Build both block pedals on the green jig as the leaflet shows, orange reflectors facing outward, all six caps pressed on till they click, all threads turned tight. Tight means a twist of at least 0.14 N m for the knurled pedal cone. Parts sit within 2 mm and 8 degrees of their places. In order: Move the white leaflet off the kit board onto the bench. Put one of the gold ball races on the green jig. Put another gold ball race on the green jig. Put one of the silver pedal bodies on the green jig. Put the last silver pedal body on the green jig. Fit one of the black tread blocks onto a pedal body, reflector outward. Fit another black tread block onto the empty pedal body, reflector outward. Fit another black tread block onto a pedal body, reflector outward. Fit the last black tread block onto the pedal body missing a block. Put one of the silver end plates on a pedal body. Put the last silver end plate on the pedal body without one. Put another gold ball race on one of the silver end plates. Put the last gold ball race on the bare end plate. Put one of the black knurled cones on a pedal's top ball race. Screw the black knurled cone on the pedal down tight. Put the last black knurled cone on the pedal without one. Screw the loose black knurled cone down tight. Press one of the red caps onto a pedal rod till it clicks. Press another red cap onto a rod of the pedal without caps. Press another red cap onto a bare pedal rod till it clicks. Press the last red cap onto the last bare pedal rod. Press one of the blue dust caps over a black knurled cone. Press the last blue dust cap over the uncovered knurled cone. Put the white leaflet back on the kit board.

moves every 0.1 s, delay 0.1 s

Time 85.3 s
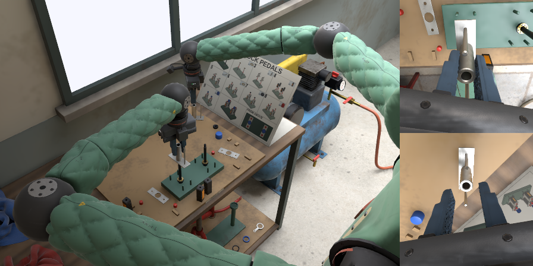C542 R488736568500600501485500599032e606648530 L480719473500600500587500549019e430643358

R502507499 L501503498
R502512498499499500500 L501505498
R502517498 L500507499
R501521498 L500508499
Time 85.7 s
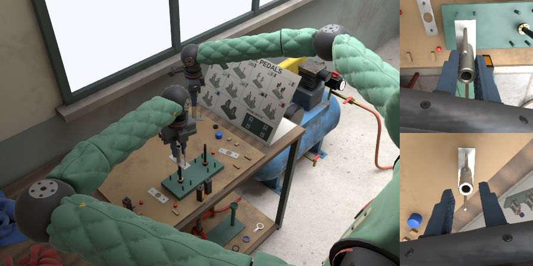C542 R489742568500600499484501599032e606652530 L480721473500600500587500549019e430645358

R500519499e486515495 L500508499
R501518499e486514495 L500508498500500500500
R501512499e485512496 L500512498
R500507498 L501521499
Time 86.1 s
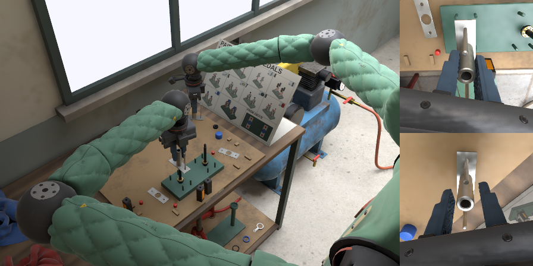C542 R489750569500600499485501599032e605655529 L480725473500600500587500549019e430646358

R500503499 L501528499
L500530499
L500525498
L500516498
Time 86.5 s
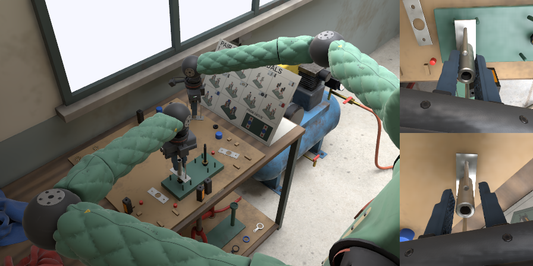C542 R489752569500600499485501599032e604656529 L480738473500600500587500549019e431653359

R501497498501500500468 L500507499
L500503499
hold
R500498499
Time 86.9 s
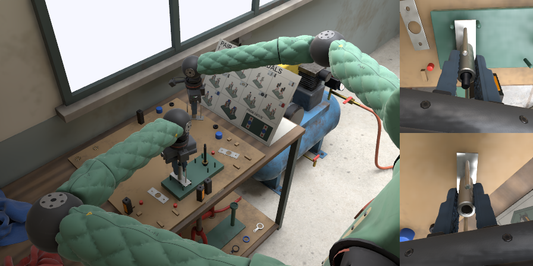C542 R489752568500600500485500599019e605656529 L480742473500600500587500549019e431656360

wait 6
R501497499
hold
hold
hold
L500499498500500500510
R501497499 L500499498500500500508
hold
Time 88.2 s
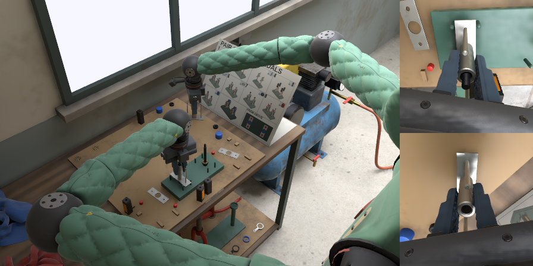C542 R489752569500600500485500599019e605656529 L480742473500600500587500549019e431656360

L501499499
R500491496500501500500 L501490499
R501480493500503500500 L500473499e501487504
R503470483500505500500 L497459499500494500505
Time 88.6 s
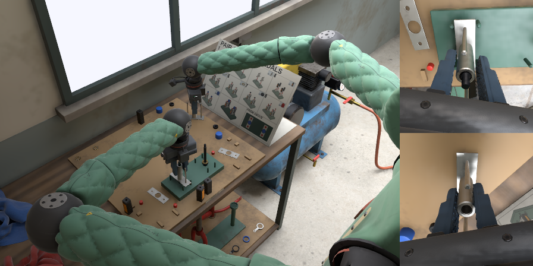C542 R490751568500600500485500599019e605655529 L480741473500600500587500549027e431656360

R505468468500508500500 L494453498500483500500
R506470458500510500500e508487502 L486461495500473500500e500494499
R507473454500512500500e508488502 L473476493500468500500e495494489
R507477452499513500500 L465491490500465500500
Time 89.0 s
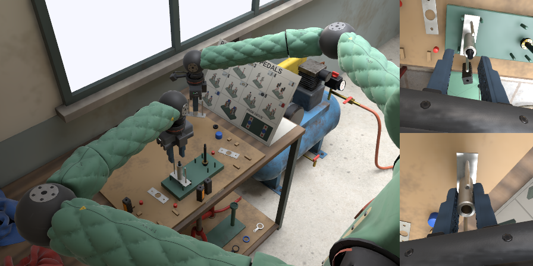C542 R492739557500600501496499600019e612648531 L477723472500600500574500567032e429647356

R508479452499513500500e505493501 L463502489500464500500
R509480452499513500500e504491500 L467508488500464500500
R510480451499514500500e503491500 L468510487501464500500e495511486
R510481450499514499500 L471512483500464500500
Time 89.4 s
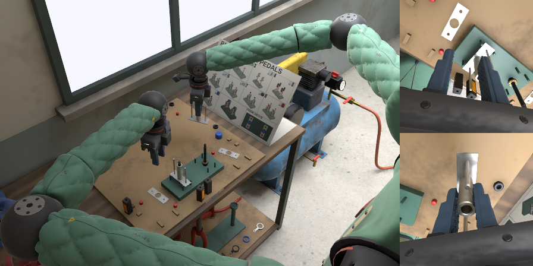C542 R495730537499600501515500599019e619641532 L462723468500600500530500595032e426646348

R508478450500513499500 L474510479500464501500
R507481450500513500500 L478514474500464501500
R505481449499513500500e494493499 L480514471501463500500
R505483452499511500500 L480514470501464500500
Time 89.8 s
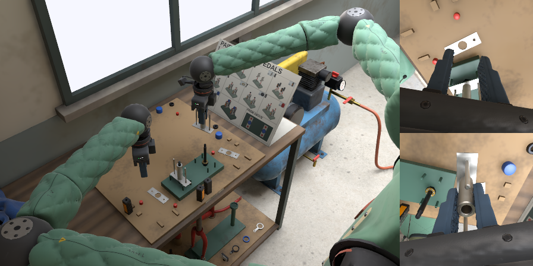C542 R499722516499600501535499594019e623637532 L451729459500600500476500597032e423649338

R504485452499510499500 L476516471500464500500
R502490461499508499500 L476515476500469500500e497510481
R501499473500506500500 L479515481500474500500e498508486
R501504485500504500500 L485511488500483500500
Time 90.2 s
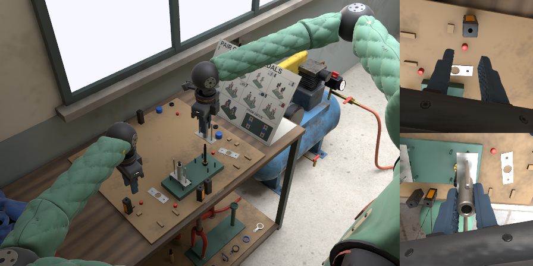C542 R501717497500600500548500588019e621634532 L442736448500600500432500573032e421652325

R501503493 L494504495500493500500
hold
hold
L501498499
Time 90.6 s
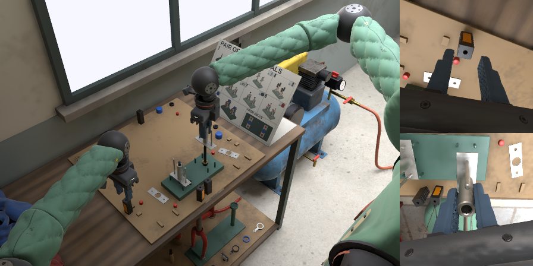C542 R501718494500600500551500586019e619635532 L438739445500600500421500562032e421653322

hold
hold
R500501499500499500500
R499504498
R500506498
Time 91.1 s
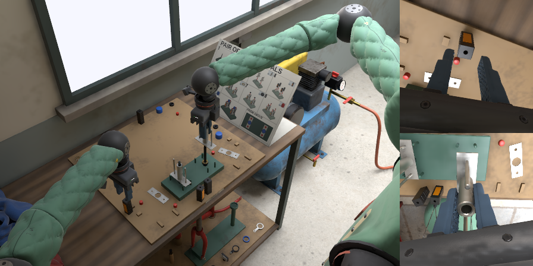C542 R501718494500600500551500586019e619635532 L438739445500600500421500562032e421653322

R500506499e493505500
R501507500e491504499
R501508499
R501508499
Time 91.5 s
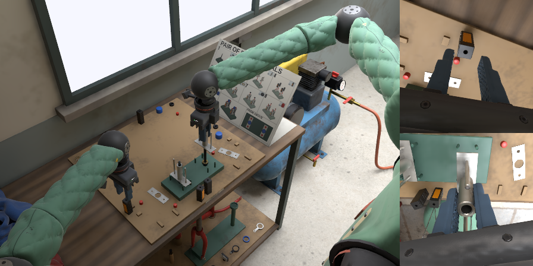C542 R501723493500600500551500586019e618637532 L438739445500600500421500562032e421653322

R500508499
R501517499
R501526499
R501530499e488517499
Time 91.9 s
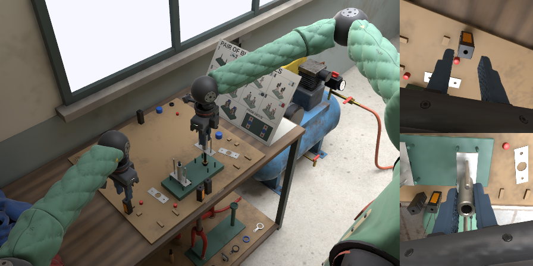C542 R501727493500600500551500586019e617639532 L438739445500600500421500562032e421653322

R501529499e488515499
R501520499
R501511499
R501507498
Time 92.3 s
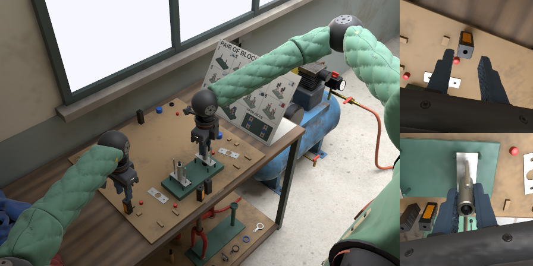C542 R501739494500600500551500586019e615644532 L437739445500600500421500562032e421653322

R501502499
R501500499
hold
hold
R501499499500500500510
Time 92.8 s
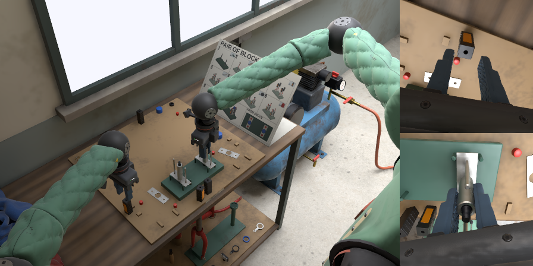C542 R501742493500600500551500586019e615645532 L438739445500600500421500562032e421653322

R501499499500500500508
hold
hold
R500490499
R500476499
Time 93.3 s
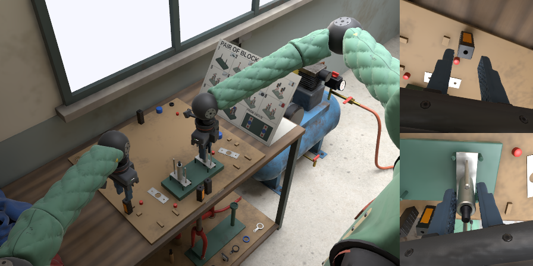C542 R501742493500600500551500586027e615645532 L438739445500600500421500562032e421653322

R500463498500501500500
R501455496499504499500e499483499
R501459488498507498500e493484498
R502473477497509497500e489492498
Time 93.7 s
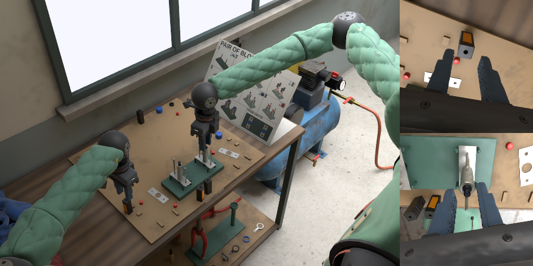C542 R501729493500600499553501585027e617639532 L438739445500600500421500562032e421653322

R501491467496511496500e480501497
R500509461495513495500e473508496
R499522460495513495500
R501529465496512495500
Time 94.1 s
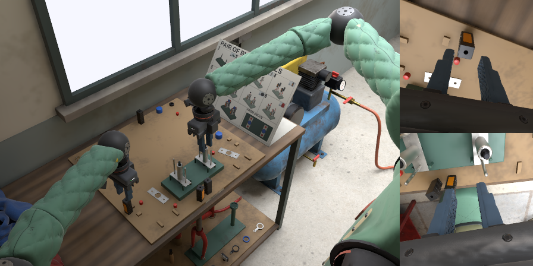C542 R502724480505600493566501575027e612637531 L438739445500600500421500562032e421653322

R503529472497511495500
R504526480498508496500
R503516490499505499500
R502507495499502500500
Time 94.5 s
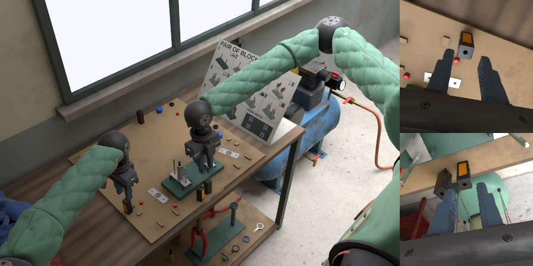C542 R502736468511599488577499564027e604644529 L438739445500600500421500562032e421653322

hold
hold
R501499500
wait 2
R501500501
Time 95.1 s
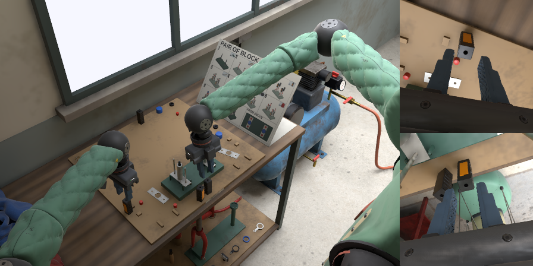C542 R503739467511599487578500563027e604646529 L437739445500600500421500562032e421653322

hold
hold
hold
R501505498 L501505499
R502513497e492508498 L502513499
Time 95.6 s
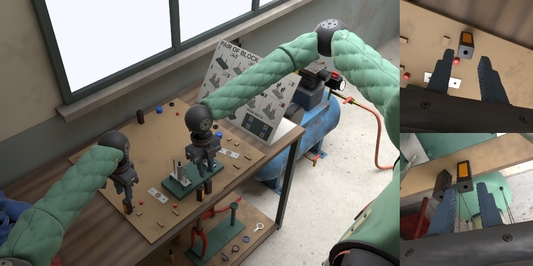C542 R503739468511599487578500563027e604646529 L438739445500600500421500562032e421653322

R502519496 L502519499
R502520496 L502520500
R503520496 L501520499
R503515497 L501515499
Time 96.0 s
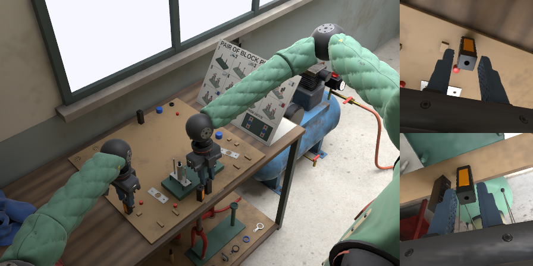C542 R503748466511598487578500563027e603649529 L438748445500600500421500562032e421657323

R502510497 L501509499
R502505498 L501505500
hold
hold
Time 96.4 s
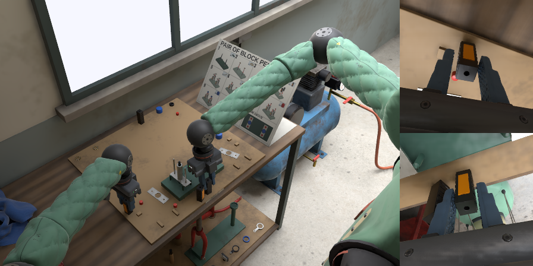C542 R504752465511598487578500563027e602653529 L438752445500600500421500562032e422660324

R500499500500500500473 L501498499499500501468
hold
L501499500500500500500
hold
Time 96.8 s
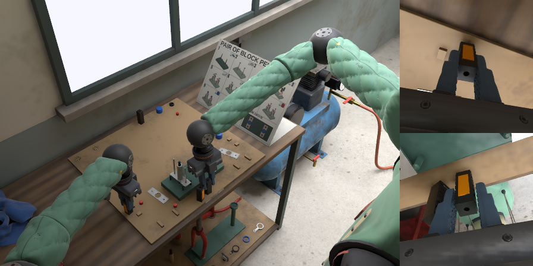C542 R504752466511598487578500563019e602653529 L438752444499600499421500562019e422659324

hold
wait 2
R499483502
R497467506500499500500e499485500
R493457512500498500500e500480501
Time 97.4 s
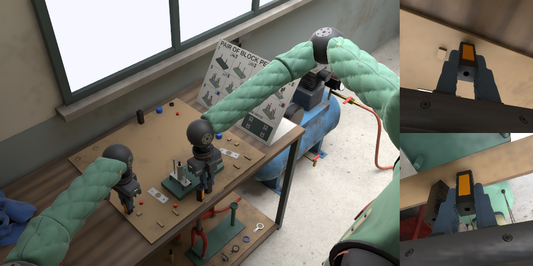C542 R504750466511598487578500563019e603652529 L438752445500600499421500562019e422660324

R491456518500498500500e500481500 Le501505505
R488458526500497500500e501484500
R487461533500497500500e499485499
R490462535500497500500
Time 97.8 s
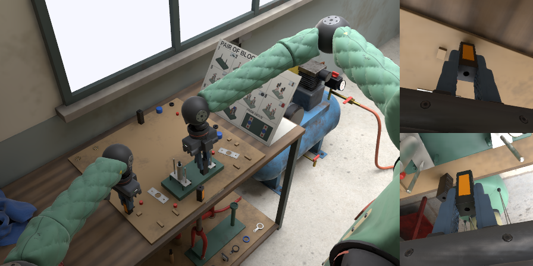C542 R499732474511599487576500565019e605642529 L438752445500600500421500562019e422659324

R494462535500497500500
R499471538500497500500
R502486538
R503502529501498500500e499504500
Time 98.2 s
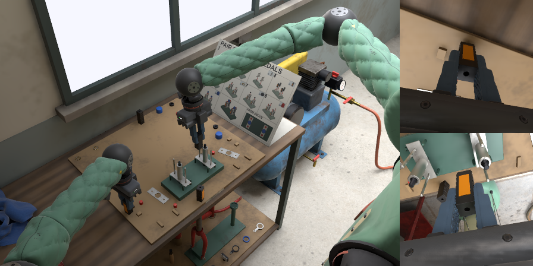C542 R496718489512598487573500569019e609636530 L438752445500600500421500562019e422660324

R502512517e496507500
R501510506e492507499
R501504501500500500500
hold
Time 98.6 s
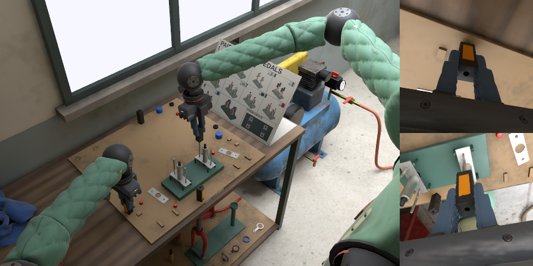C542 R496721498512598488571500570019e611637530 L438752445500600499421500562019e422659324

hold
hold
hold
R500498498
hold
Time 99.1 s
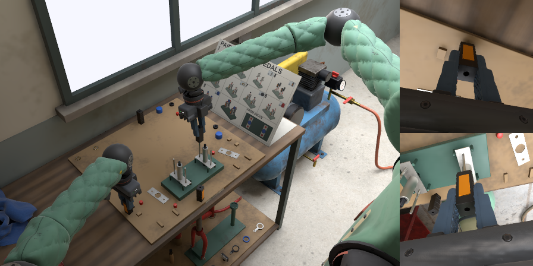C542 R496721498512598488571500570019e611637530 L438752445500600500421500562019e422660324

hold
hold
R500501499
R500503500
R501505500
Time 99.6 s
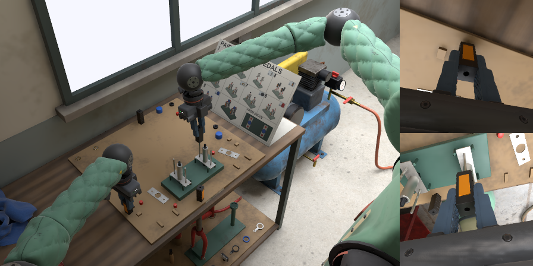C542 R496721498512598488571500570019e611637530 L438752445500600500421500562019e422660324

R501506500
R501504499
hold
hold
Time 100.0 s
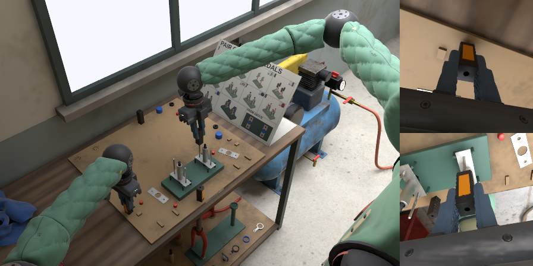C542 R496724498512598488571500570019e610639530 L438752445500600499421500562019e422660324

hold
hold
R500509499
R500520499
R501524499
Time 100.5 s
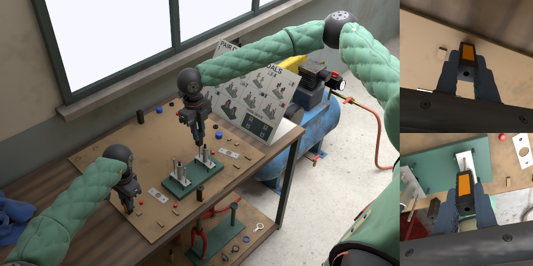C542 R496727498512598488571500570019e610640530 L438752445500600500421500562019e422660324

R501522500e491514499
R501521500e488511498
R501521499
R501517499
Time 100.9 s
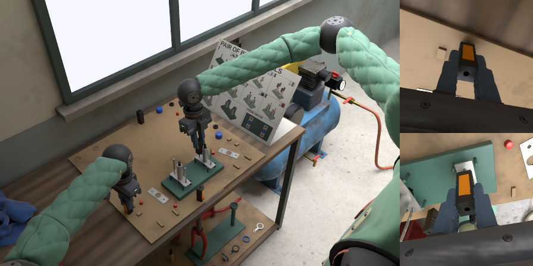C542 R496737498512598488571500570019e608644530 L438752445500600499421500562019e422659324

R500508499
R501503499
R501501499500500500510
R501499499500500500508
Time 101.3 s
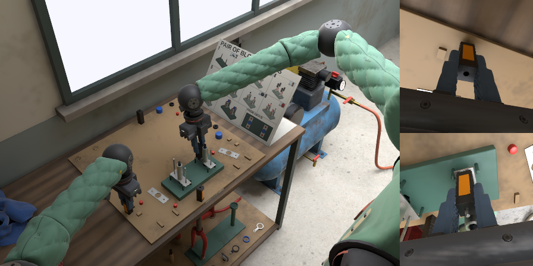C542 R496741498512598488571500570019e608647530 L438752445500600499421500562019e422659324

hold
hold
R500496499 L501496500500501500500
R500484499 L504485502500506500500
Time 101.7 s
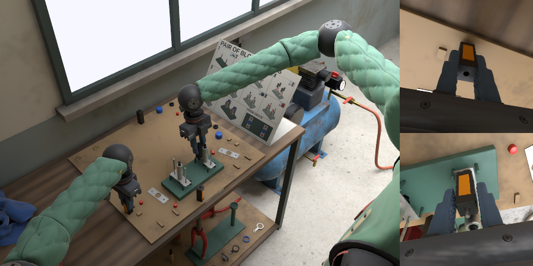C542 R496741498512598487571500570027e608647530 L438752445500600499421500562019e422659324

R500470500 L508473505501513500500
R497466506501499501500 L517466513501523499500
R493471514502499502500e492488498 L522468518500530499500
R488476525503498503500 L526473521500534500500
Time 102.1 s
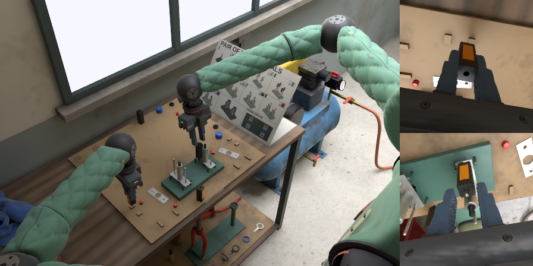C542 R495730500511599489571500571027e609643530 L442741449500600500439500580019e421655326

R486478535504498504500 L526476521500534500500e506492530
R485479541505498504500 L527478521500534500500e507492531
R484479542505498505500 L527479520500534499500e507494529
R481483539505497505500 L527482518500534499500e508496530
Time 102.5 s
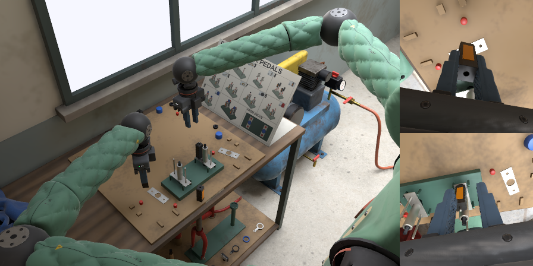C542 R488722515506600494569500573027e609637530 L453732458500600500486500599019e423650336

R479488537504498504500 L527481519500534500500
R481493529503498503500 L526479522500534500500
R486499520503499502500 L527481523500534500500
R493499510 L528481524501533500500
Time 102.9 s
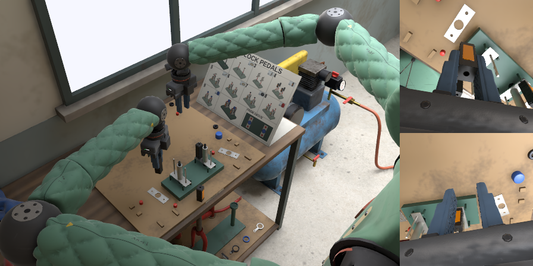C542 R480718530501600499566500575027e605637529 L465725467500600499536501593019e426646347

R498498502 L526482524501530500500
L519491518500523500500
L511501510500514500500
L505504504501506499500
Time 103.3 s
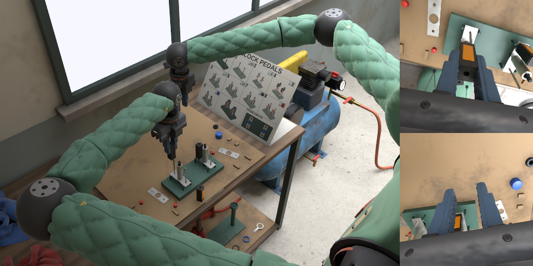C542 R479718532500600500567500575027e604637529 L474720477500600499569500573019e430644359

hold
L499498498500500500500
L500498498
hold
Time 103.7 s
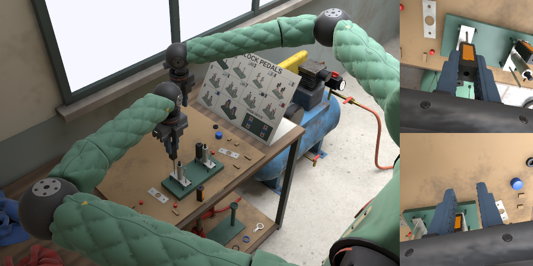C542 R479718531500600500567500575027e604637529 L474721478501600500571500570019e431645360

hold
L501500499
L501502500501501501500
L501505500
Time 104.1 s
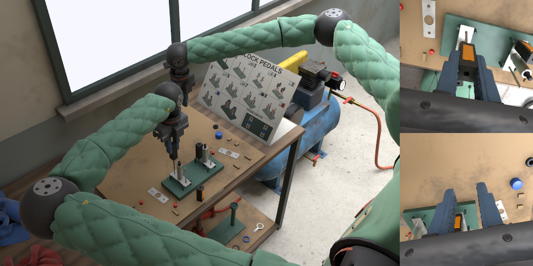C542 R479718532500600500567500575027e604637529 L475721478500600500571500570019e431645360

L501507499
hold
hold
hold
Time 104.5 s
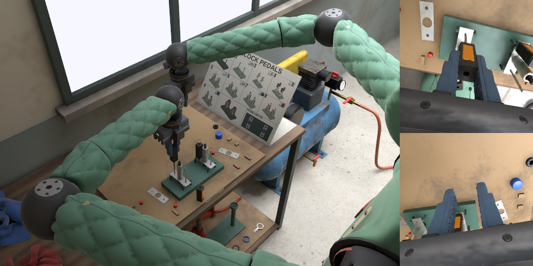C542 R479718531500600500567500575027e604637529 L475724478500600500572500570019e431647361

L500509499
L500520499e504512509
Re491506498 L501525499e504515508
L501521499
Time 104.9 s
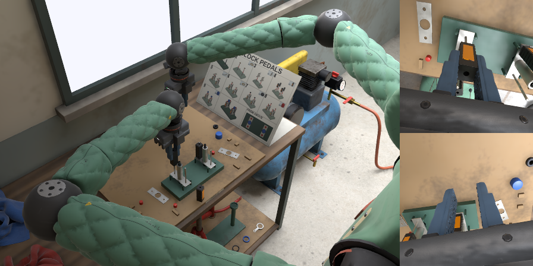C542 R479719531500600500567500575027e604637529 L475730478500600500572500570019e431648361

L501520498
L501523498
L500515499
L500508499
